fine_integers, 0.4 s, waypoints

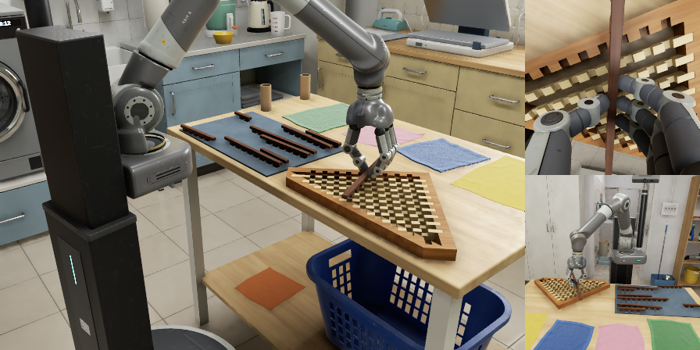R 468 -404 83, 1 -8 -100, 23 -97 8, 8, tips 0 -16 175, 30 15 178, 0 15 178, -30 15 178. Base. Camera -572 -1050 612, 65 64 -42, 70 -72 -2
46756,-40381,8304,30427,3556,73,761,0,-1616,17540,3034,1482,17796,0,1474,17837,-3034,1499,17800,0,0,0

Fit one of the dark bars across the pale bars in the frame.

45294,-51746,8016,29444,8260,377,0,0,-292,16948,3034,699,17509,0,603,17542,-3034,718,17519,6,0,2
